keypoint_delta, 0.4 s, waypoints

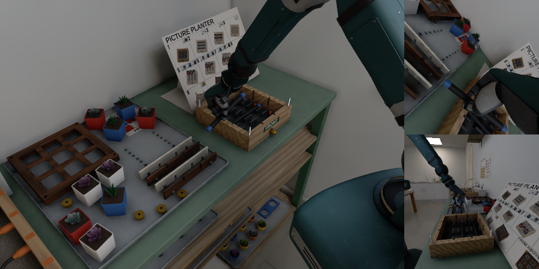R 52 618 821, 20 98 2, -72 14 68, 3, tips 15 34 124, 16 59 125, 6 45 63. Base. Camera 730, -1 65 76, 100 1 0

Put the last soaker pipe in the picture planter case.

R601506547525490499533493493t502515495i502484494m500500500
